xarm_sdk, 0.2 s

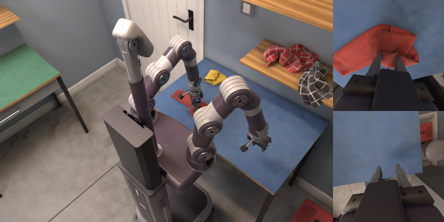R 328 -324 912, 31 -1 -95, -1 -100 0, 40. L 391 143 790, 0 0 -100, -55 -84 0, 40. Base. Camera -427 -601 2066, 41 51 -76, 71 -70 -9
right.set_servo_cartesian([328.0, -324.5, 912.4, 179.8, -17.8, -0.4])
right.set_gripper_position(360)
left.set_servo_cartesian([391.4, 142.7, 789.7, 179.8, -0.1, -33.3])
left.set_gripper_position(360)
base.move(0.0, 0.0, 0.0)

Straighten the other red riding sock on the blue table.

right.set_servo_cartesian([327.9, -324.6, 912.3, 179.8, -17.9, -0.4])
left.set_servo_cartesian([391.4, 142.7, 787.3, 179.9, -0.1, -33.2])
